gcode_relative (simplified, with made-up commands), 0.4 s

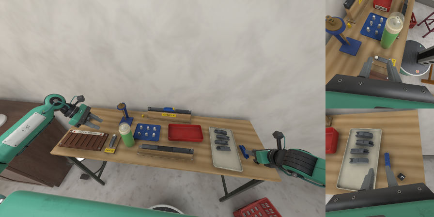R 468 -409 97, 58 10 -81, 19 -98 1, 30. L 501 403 167, 11 -63 -77, -98 -18 0, 38. Base. Camera 135 9 679, 71 8 -69, 11 -99 0

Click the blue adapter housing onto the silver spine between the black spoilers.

T1 G91 G1 X0.7 Y-19.8 Z-3.0 A0.2 B0.1 C-3.3 S30.3
